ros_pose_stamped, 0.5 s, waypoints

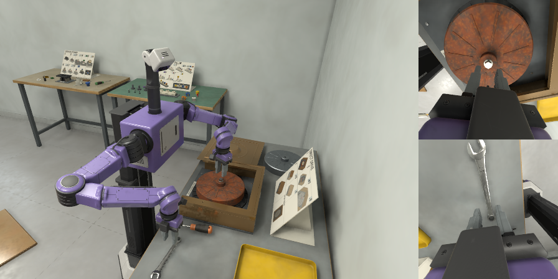R 328 -394 72, 0 -1 -100, -100 4 0, 32. L 403 23 147, 0 -1 -100, 90 -44 1, 32. Base. Camera 716 -1067 941, -29 83 -47, 94 35 3
right_pose: {position: {x: 0.3276, y: -0.3940, z: 0.0721}, orientation: {x: 0.694, y: -0.720, z: 0.003, w: 0.001}}
right_gripper: {position: 0.0325}
left_pose: {position: {x: 0.4029, y: 0.0227, z: 0.1468}, orientation: {x: 0.848, y: 0.531, z: 0.000, w: 0.003}}
left_gripper: {position: 0.0324}
base: {forward: 0.0000, left: 0.0000, turn_left: 0.000}

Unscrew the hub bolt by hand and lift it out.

right_pose: {position: {x: 0.3278, y: -0.3938, z: 0.0862}, orientation: {x: 0.694, y: -0.720, z: 0.002, w: 0.001}}
left_pose: {position: {x: 0.4040, y: 0.0236, z: 0.1105}, orientation: {x: 0.793, y: 0.609, z: 0.001, w: 0.002}}
